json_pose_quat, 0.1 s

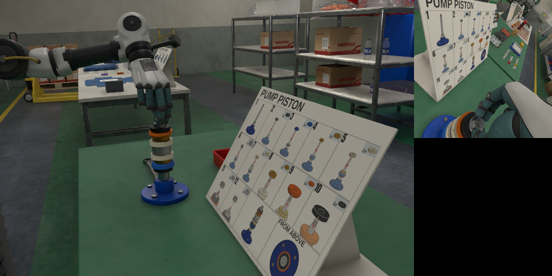R 579 -464 1004, -1 0 -100, 7 -100 0, 18, tips 15 30 124, 23 62 126, 6 63 125, -10 40 66, -21 39 60. Base. Camera 333 -1316 1209, 38 88 -29, 91 -40 -4
{"arm": {"position": [0.579, -0.464, 1.004], "rotation": [0.000, 0.999, 0.033, -0.003], "gripper": 0.018, "thumb": [0.015, 0.030, 0.124], "index": [0.023, 0.062, 0.126], "middle": [0.006, 0.063, 0.125], "ring": [-0.010, 0.040, 0.066], "little": [-0.021, 0.039, 0.060]}, "base": [0.000, 0.000, 0.000]}

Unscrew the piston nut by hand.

{"arm": {"position": [0.579, -0.464, 1.003], "rotation": [0.001, 0.999, 0.034, -0.003], "gripper": 0.000, "thumb": [0.016, 0.041, 0.121], "index": [0.023, 0.056, 0.124], "middle": [0.006, 0.058, 0.123], "ring": [-0.010, 0.040, 0.064], "little": [-0.021, 0.039, 0.058]}}
